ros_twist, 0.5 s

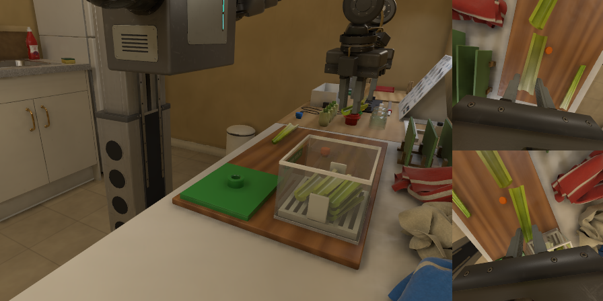R 487 -2 179, 5 13 -99, 94 -34 0, 19. L 509 172 179, 0 -14 -99, -100 4 0, 32. Base. Camera 501 -726 318, -37 86 -35, 91 40 3

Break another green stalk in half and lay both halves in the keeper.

right_twist: {linear: {x: -0.029, y: -0.231, z: -0.001}, angular: {x: 0.00, y: -0.01, z: 0.04}}
right_gripper: {position: 0.014}
left_twist: {linear: {x: -0.040, y: -0.233, z: -0.001}, angular: {x: 0.01, y: 0.00, z: -0.36}}
left_gripper: {position: 0.027}
cmd_vel: {linear: {x: 0.000, y: 0.000}, angular: {z: 0.000}}
